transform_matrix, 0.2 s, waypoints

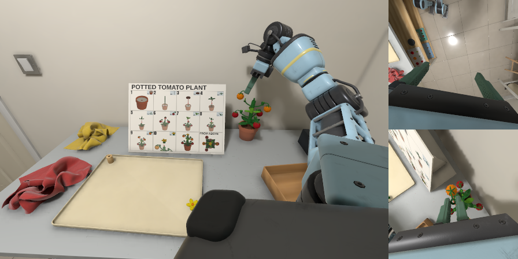R 307 -757 247, 31 4 -95, 11 -99 -1, 13. L 412 339 411, 0 0 -100, 0 100 0, 110. Base. Head -60 32. Camera 176 -78 459, 42 -74 -53, -87 -50 0
right matrix: 0.946 0.113 0.305 0.307 0.104 -0.994 0.045 -0.757 0.308 -0.011 -0.951 0.247; gripper: 0.013
left matrix: -1.000 0.000 0.003 0.412 0.000 1.000 0.000 0.339 -0.003 0.000 -1.000 0.411; gripper: 0.110
base: 0.000 0.000 0.000
head: -1.048 0.557

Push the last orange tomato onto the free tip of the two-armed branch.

right matrix: 0.948 0.061 0.311 0.315 0.057 -0.998 0.022 -0.781 0.312 -0.003 -0.950 0.227; gripper: 0.000
left matrix: -1.000 0.000 0.000 0.412 0.000 1.000 0.000 0.339 0.000 0.000 -1.000 0.411
head: -1.040 0.558
